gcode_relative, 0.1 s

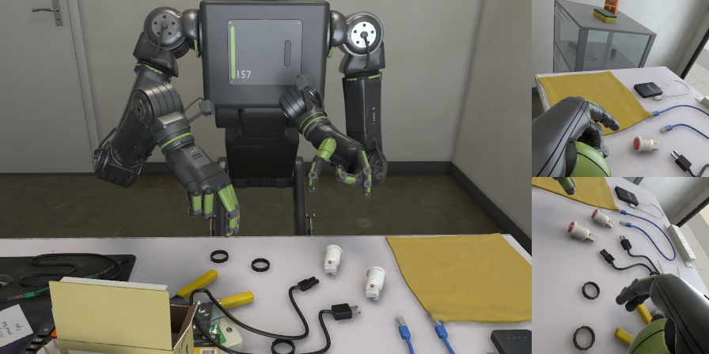R 428 -103 86, 0 0 -100, 65 76 0, 79, tips 15 0 125, 24 94 126, 7 94 126, -10 41 62, -22 40 56. L 392 131 129, 76 -18 -62, -23 -97 0, 55, tips 15 1 124, 15 -94 126, 6 -44 74, -10 -40 66, -21 -39 60. Camera 1144 -31 499, -91 3 -42, 3 100 1

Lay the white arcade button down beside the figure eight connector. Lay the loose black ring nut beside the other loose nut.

T1 G91 G1 X3.0 Y-9.7 Z16.8 A0.1 B0.2 C0.0 S80.9
T1 M100 (little) -0.4 -0.2 1.3
T2 G91 G1 X-1.1 Y0.3 Z5.0 A0.0 B0.0 C0.0 S54.7
